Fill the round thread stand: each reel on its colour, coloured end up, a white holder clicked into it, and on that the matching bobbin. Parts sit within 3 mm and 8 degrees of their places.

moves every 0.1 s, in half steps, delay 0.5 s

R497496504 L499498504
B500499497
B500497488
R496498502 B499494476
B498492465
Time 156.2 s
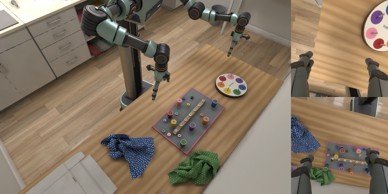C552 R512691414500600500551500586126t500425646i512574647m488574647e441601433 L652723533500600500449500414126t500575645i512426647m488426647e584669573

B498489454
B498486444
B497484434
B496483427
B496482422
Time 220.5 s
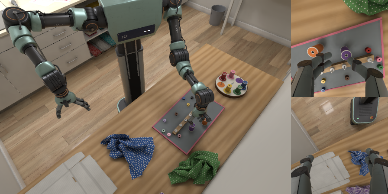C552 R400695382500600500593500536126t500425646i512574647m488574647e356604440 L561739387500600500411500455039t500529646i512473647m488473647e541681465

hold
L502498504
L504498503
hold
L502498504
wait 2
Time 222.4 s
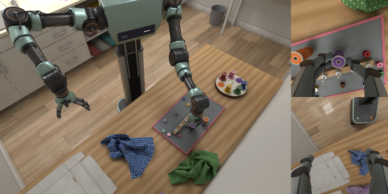C552 R400695382500600500593500536126t500425646i512574647m488574647e356604440 L560747386500600500411500455027t500523646i512478647m488478647e541680464

L502488504t500485495i500511496m500510497
L505474505i500512496m500510497
L516456518t500487495
L530440531
L550434548m500510497
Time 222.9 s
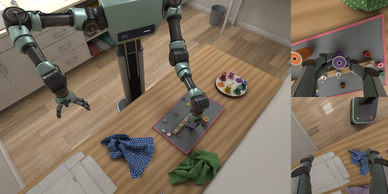C552 R400694382500600500593500536126t500425646i512574647m488574647e356604440 L560747387500600500411500455023t500521646i512480647m488481647e541680464

L564440561
L575456571
L582478577
L584490578
L586492580
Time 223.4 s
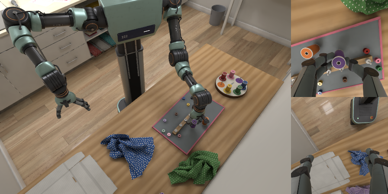C552 R400695382500600500593500536126t500425646i512574647m488574647e356604441 L566736392500600499411500455022t500520645i512480647m488481647e543685468

L584492580
L584494578
L584494580
L584494580
L584494580
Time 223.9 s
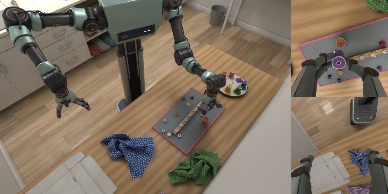C552 R400694382500600500593500536126t500425646i512574647m488574647e356604440 L584730409500600499411500455022t500520645i512480647m488481647e557692482

L584494576
L584494578
L584494580
L584494580
L582494579
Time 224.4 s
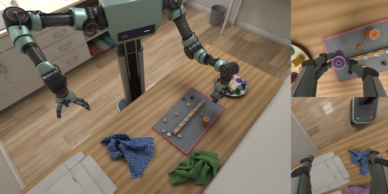C552 R400694382500600500593500535126t500425646i512574647m488574647e356604440 L605729429500600500411500455022t500520645i512480647m488481647e575691501

L582496579
L584498580
L584498580
L582498579
L578498577
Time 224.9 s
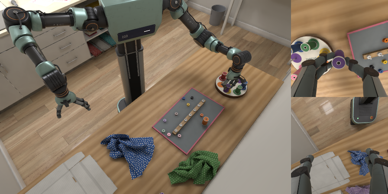C552 R400694382500600500593500535126t500425646i512574647m488574647e356604440 L629727451500600500411500455022t500520645i512480647m488481647e591682520

L575498573
L564500561500500498500
L550502548
L532504534
L519502522
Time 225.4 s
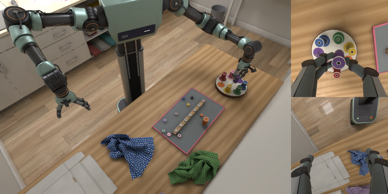C552 R400694382500600500593500535126t500425646i512574647m488574647e356604440 L648727469500600500411500455022t500520645i512480647m488481647e600668533

L507500509
L502498504
hold
hold
hold
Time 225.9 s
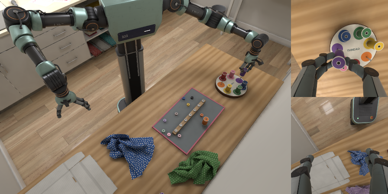C552 R400694382500600500593500535126t500425646i512574647m488574647e356604440 L662728482500600500411500455022t500520645i512480647m488481647e603664535

hold
L494498501
hold
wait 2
L500508502
L500520502500500498500
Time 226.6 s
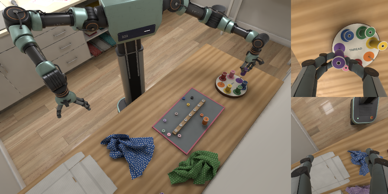C552 R400694382500600500593500536126t500425646i512574647m488574647e356604440 L663729482500600500411500455022t500520645i512480647m488481647e603664535

L500526500
L498526502
L498524502
L498520502
hold
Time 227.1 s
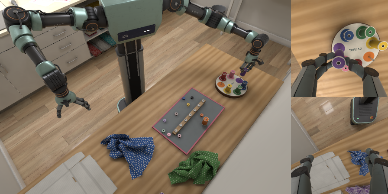C552 R400694382500600500593500535126t500425646i512574647m488574647e356604440 L662731482501600500411500455022t500520645i512480647m488481647e602665534

hold
L498498502
hold
L498500502
L498512502
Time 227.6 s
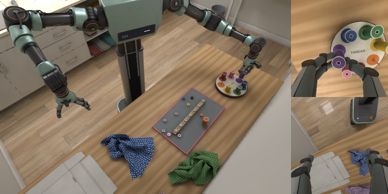C552 R400694382500600500593500536126t500425646i512574647m488574647e356604440 L662736482501600500411501455022t500520645i512480647m488481647e601668533

L498524500
L498528500
L498526500
L498520502
L500512502t500491497i500509497m500508498
Lt500497499i500503499m500503499
L498500502t500501500i500499500m500499500
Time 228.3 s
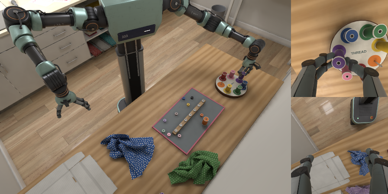C552 R400694382500600500593500535126t500425646i512574647m488574647e356604440 L662740482501600500411501455022t500520645i512480647m488481647e600670531

Lt500502500i500498500m500498500
Lt500503500i500497500m500496500
Lt500504500i500496500m500496500
hold
Lm500498500
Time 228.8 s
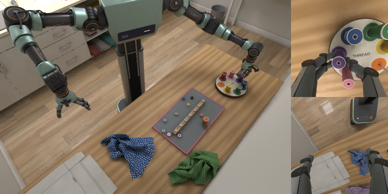C552 R400694382500600500593500536126t500425646i512574647m488574647e356604440 L662744482501600500411501455025t500521646i512479647m488480647e599671529

L498496502t500503500i500497500m500496500
L498486502t500503500
L498474500
L493458495
L484448486
L464460466
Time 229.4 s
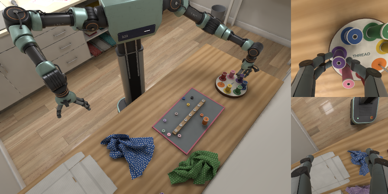C552 R400694382500600500593500535126t500425646i512574647m488574647e356604440 L662744482501600500411501455034t500526646i512475647m488476647e599671529

L443482447
L427498426
L422500419
L419502415
L417502415
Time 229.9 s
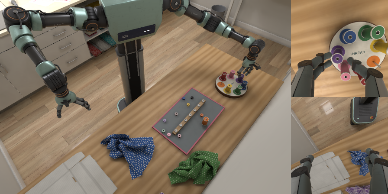C552 R400694382500600500593500535126t500425646i512574647m488574647e356604440 L659735479501600500411501455038t500528646i512473647m488473647e600669533

L417502417
L417502417
L420502419
L420502419500500502500
L417504417
